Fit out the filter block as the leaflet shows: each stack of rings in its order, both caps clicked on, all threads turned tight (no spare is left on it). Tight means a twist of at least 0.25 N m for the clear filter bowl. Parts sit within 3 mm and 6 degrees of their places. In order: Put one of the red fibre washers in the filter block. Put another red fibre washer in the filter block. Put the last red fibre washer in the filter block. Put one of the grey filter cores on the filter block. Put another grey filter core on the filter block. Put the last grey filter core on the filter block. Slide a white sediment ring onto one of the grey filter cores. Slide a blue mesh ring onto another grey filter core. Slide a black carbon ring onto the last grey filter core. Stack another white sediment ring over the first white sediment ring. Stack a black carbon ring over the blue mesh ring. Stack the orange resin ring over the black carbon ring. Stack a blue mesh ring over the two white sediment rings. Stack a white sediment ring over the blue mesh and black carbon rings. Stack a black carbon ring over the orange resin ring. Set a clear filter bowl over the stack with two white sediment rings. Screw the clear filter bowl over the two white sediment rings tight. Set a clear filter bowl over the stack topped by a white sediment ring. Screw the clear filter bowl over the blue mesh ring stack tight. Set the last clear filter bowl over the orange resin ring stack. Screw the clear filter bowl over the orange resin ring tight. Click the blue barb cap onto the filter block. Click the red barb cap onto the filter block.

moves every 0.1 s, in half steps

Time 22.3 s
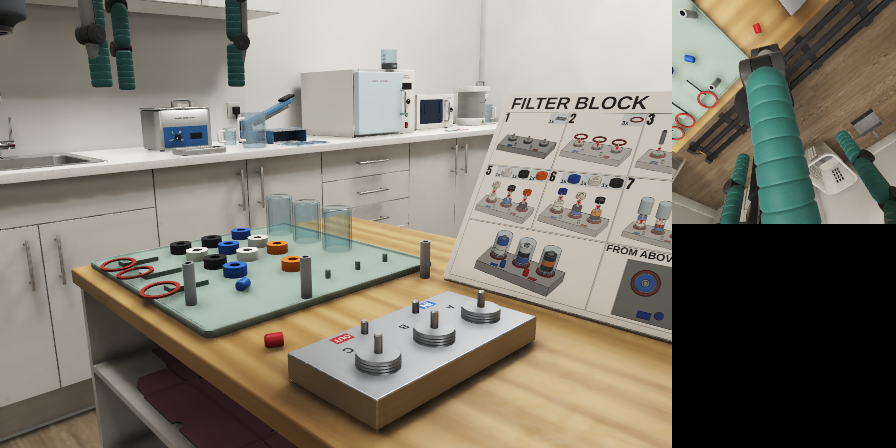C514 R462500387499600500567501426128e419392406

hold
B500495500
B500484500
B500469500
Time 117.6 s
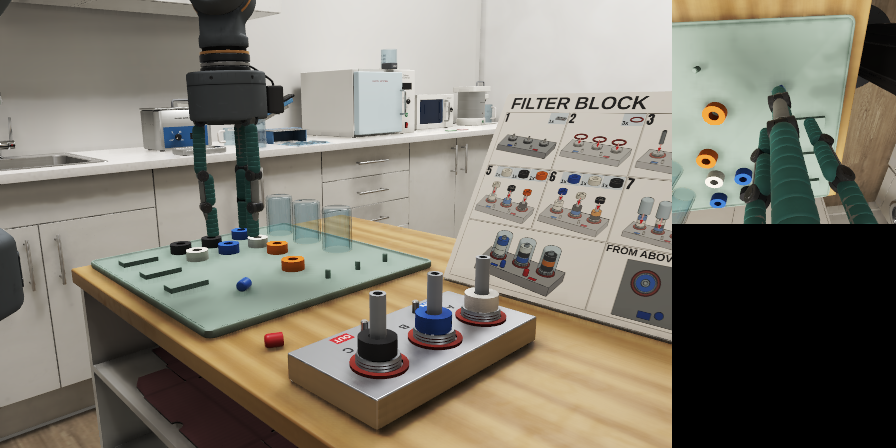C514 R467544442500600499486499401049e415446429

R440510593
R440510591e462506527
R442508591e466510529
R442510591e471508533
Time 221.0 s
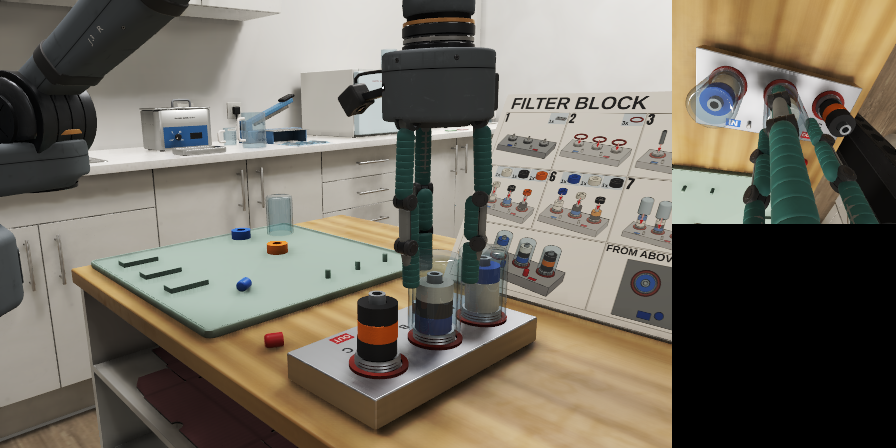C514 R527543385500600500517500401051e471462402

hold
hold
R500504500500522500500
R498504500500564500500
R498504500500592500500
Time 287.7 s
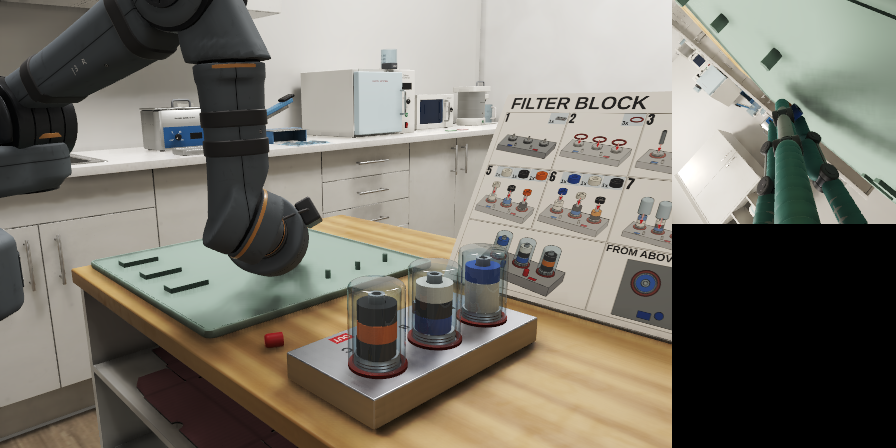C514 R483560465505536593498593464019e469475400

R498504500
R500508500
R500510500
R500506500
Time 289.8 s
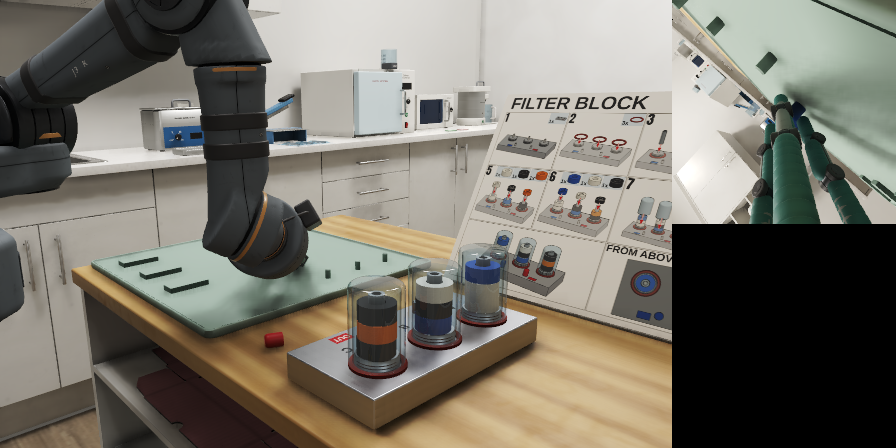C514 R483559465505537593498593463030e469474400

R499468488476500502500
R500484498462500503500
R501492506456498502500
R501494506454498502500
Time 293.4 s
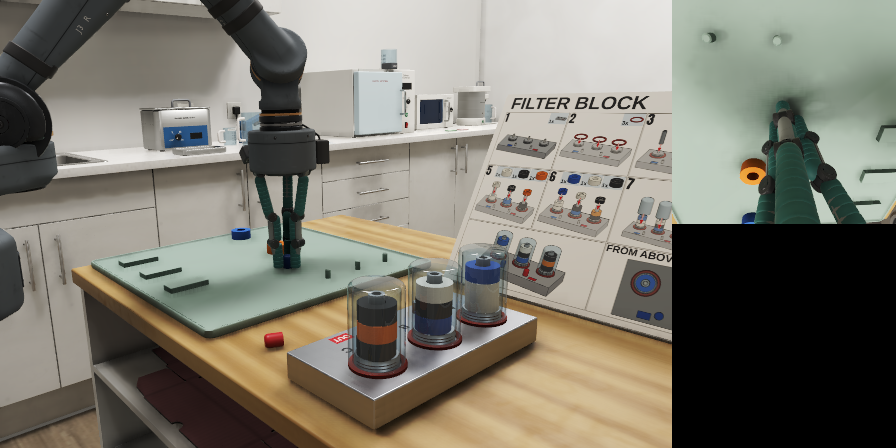C514 R482564464500600500494500400015e443451444

R507474489500504500504
R516452475500508500500
R536454447500514500500
R552470423500520500500
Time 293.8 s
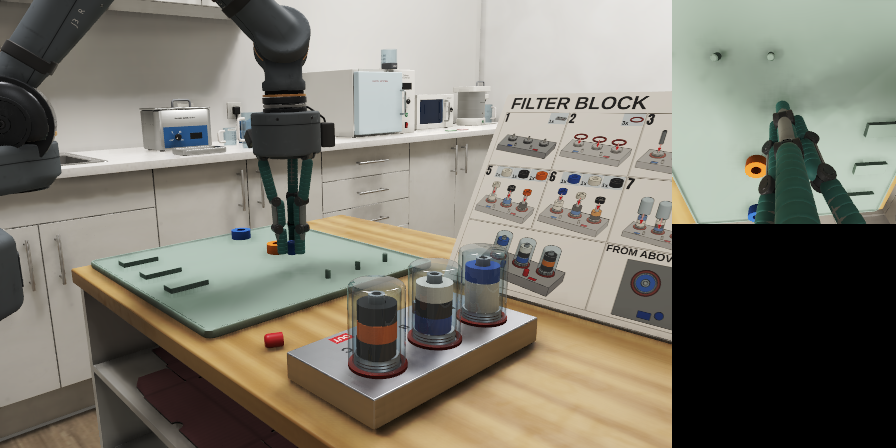C514 R486556458501600500489500401015e443448439

R563480410500522502500
R562484408500520502500
R560484409500520500500
R562484408498520498500
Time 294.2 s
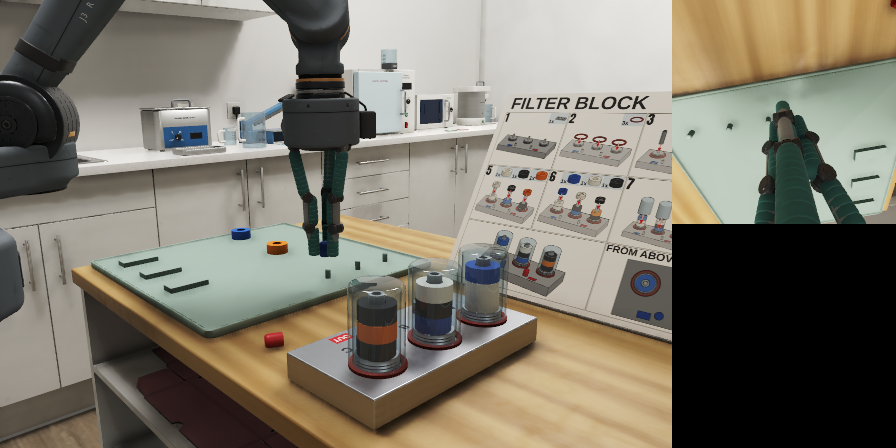C514 R500552439500600501473501404015e451447428

R562484408498520498500
R562486408498522500500
R560484409500522500500
R561486411500520500500
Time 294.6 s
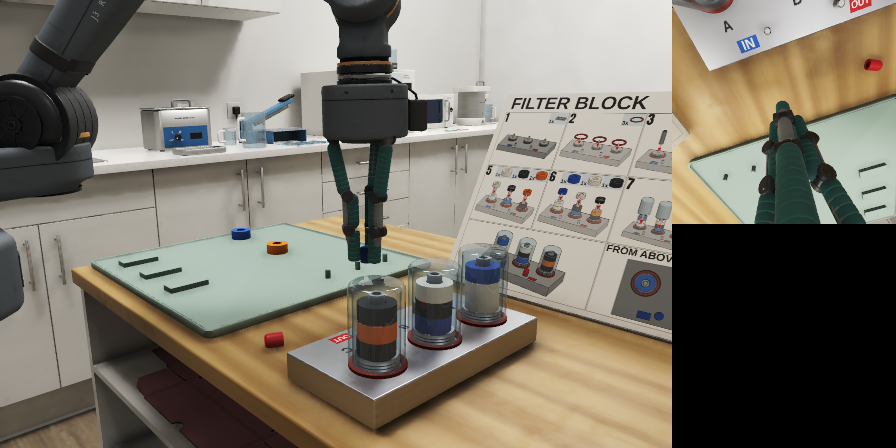C514 R513549419500600500458500409015e461449417

R559494415500520498500
R552506423500518498500
R534524451500512498500
R514536479500506498500
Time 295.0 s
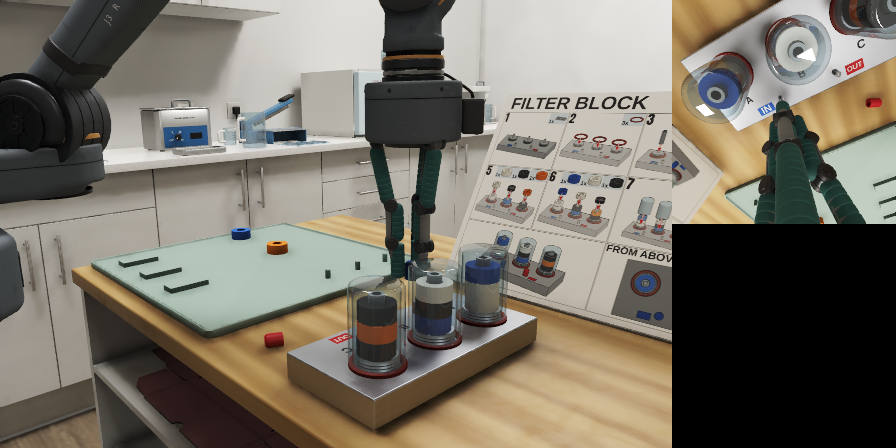C514 R524550403499600501446500416015e470453408

R503526494498502498500
hold
hold
hold
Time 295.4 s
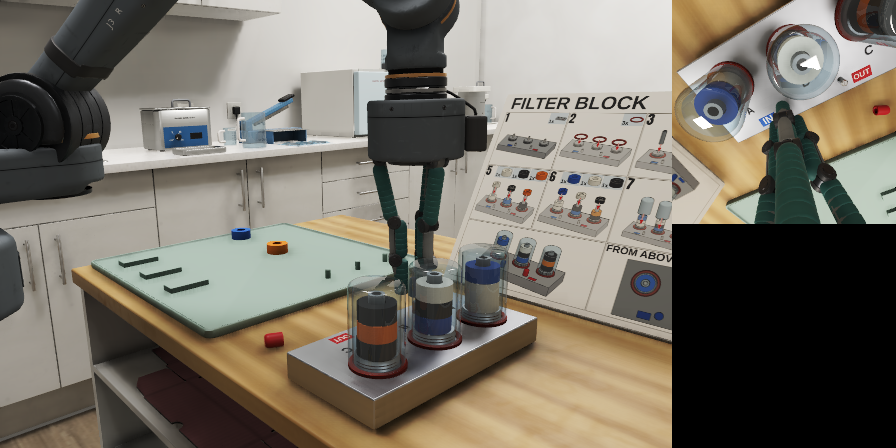C514 R524553402500600500446500416015e471454408

hold
R500502500
R500506498
R500508498
R502508500
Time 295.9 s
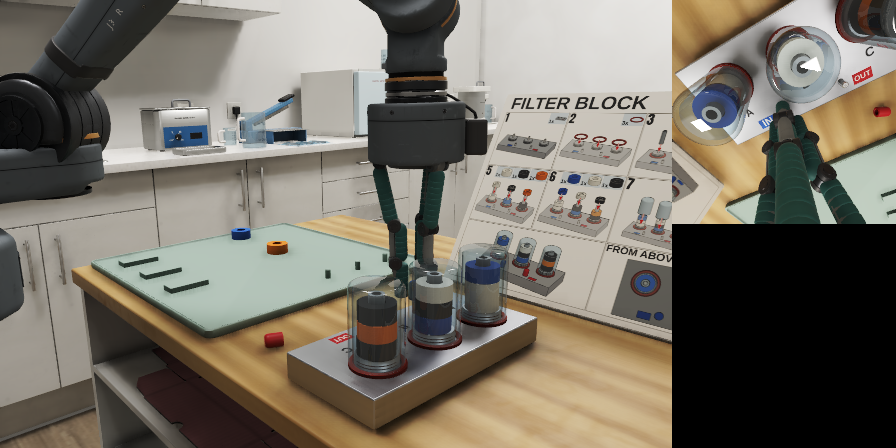C514 R524554402500600500446500416015e472455408

R500510502e499510506
R500510500
R500510500
R500508500
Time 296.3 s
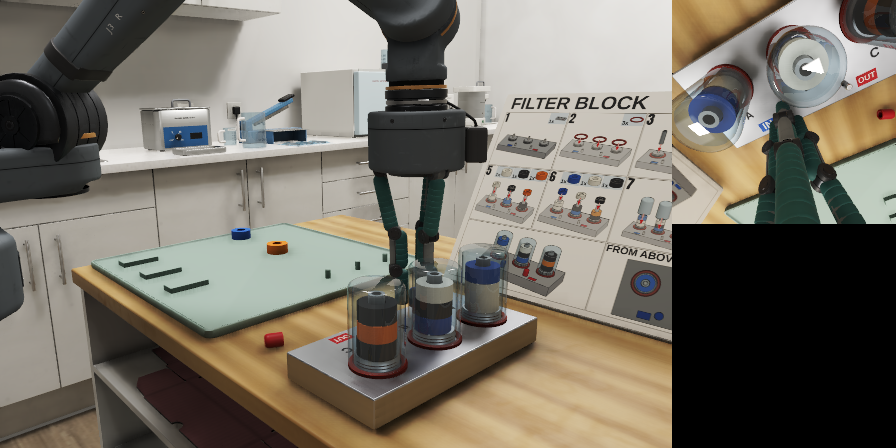C514 R524556402500600500446500416015e472456408

R500508500
R500506500
R500506500
R500506500
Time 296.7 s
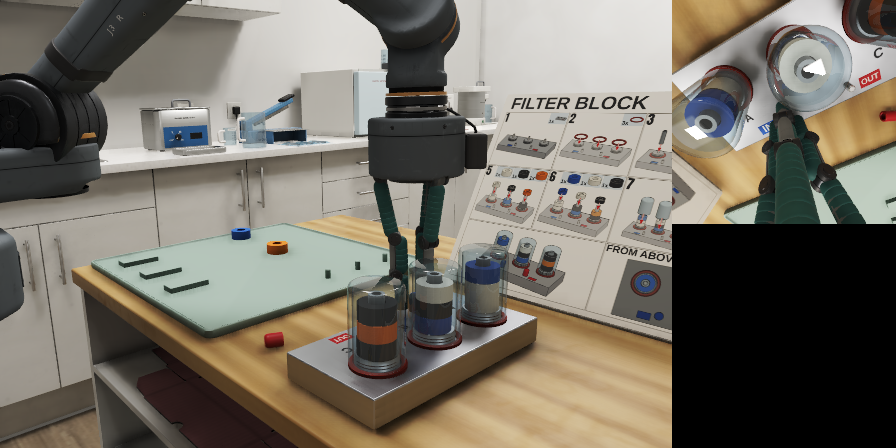C514 R524558402500600500446500416015e472457408

R500506498
R500500500
hold
hold
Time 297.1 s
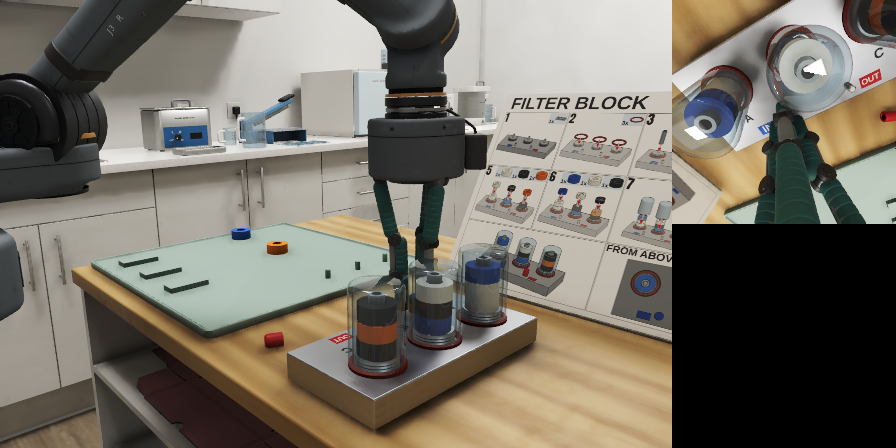C514 R524558402500600500446500416015e472457408

hold
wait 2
R500504498
R500508498
R500512500
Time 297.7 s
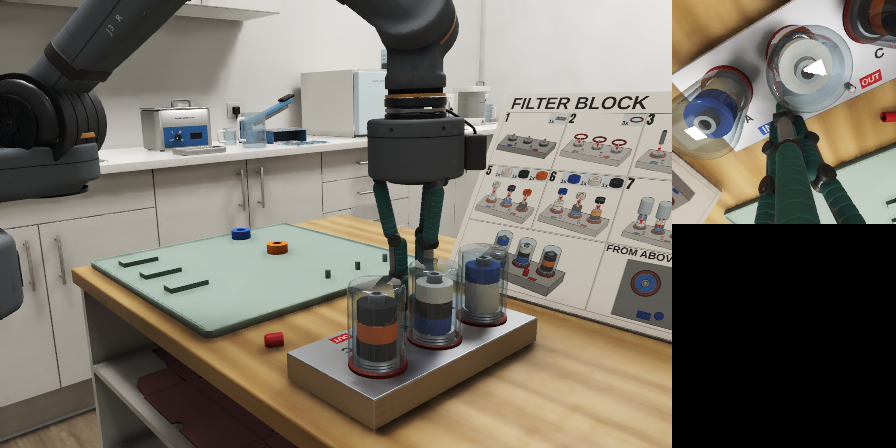C514 R524558402501600500446500416015e473457408

R500514500
hold
hold
R500508500
R500504500
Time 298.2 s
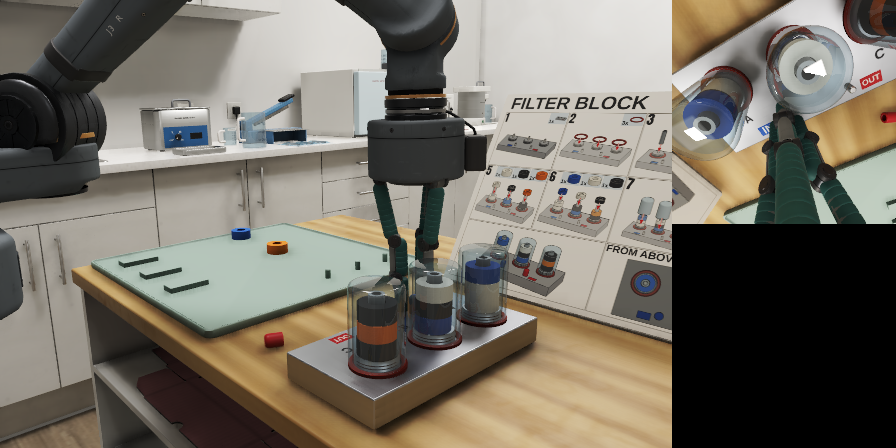C514 R524558402500600500446500416015e473457408

R500500500
R500496500
hold
hold
R500498500500502500513
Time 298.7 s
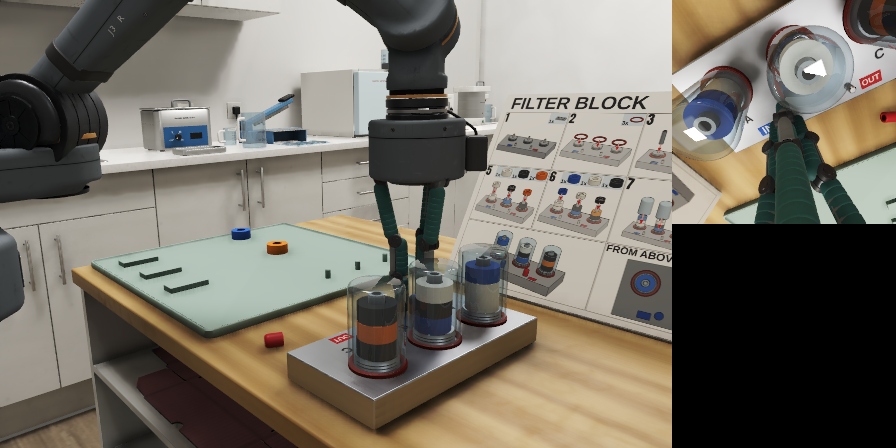C514 R524558402500600500446500416015e473457408

R500500500
hold
hold
hold
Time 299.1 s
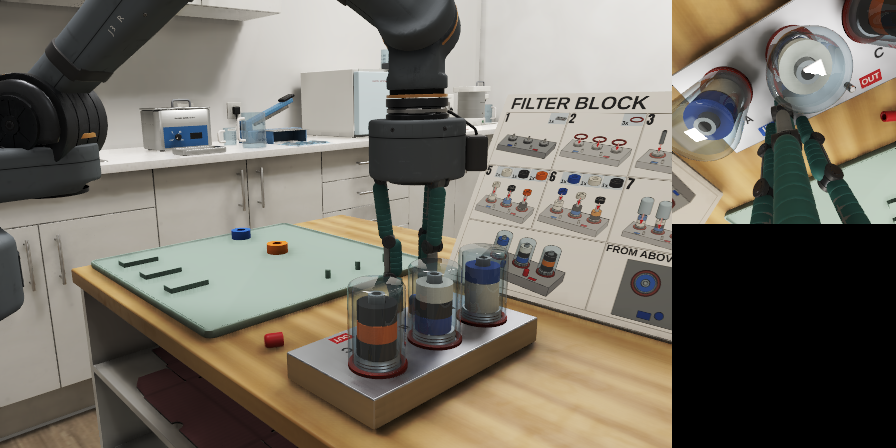C514 R524558402500600500445500416028e473457408

hold
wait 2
R500474500
R498448500500494500500
R486442497500468500500
